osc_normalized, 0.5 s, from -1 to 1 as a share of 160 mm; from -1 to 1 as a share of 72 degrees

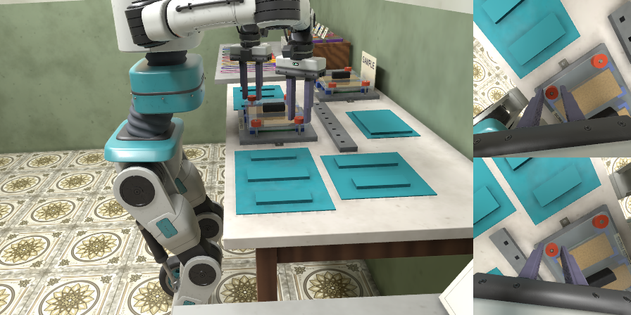R 408 -104 66, -1 0 -100, -78 63 1, 39. L 285 145 65, 0 0 -100, 90 -44 0, 38. Base. Camera 247 -1225 437, -2 92 -40, 100 0 -5

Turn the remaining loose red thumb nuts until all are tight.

[-0.002, -0.001, 0.001, -0.001, -0.001, -0.094, 0.65, -0.001, 0.002, 0.000, 0.001, 0.002, -0.090, 0.64, 0.000, 0.000, 0.000]
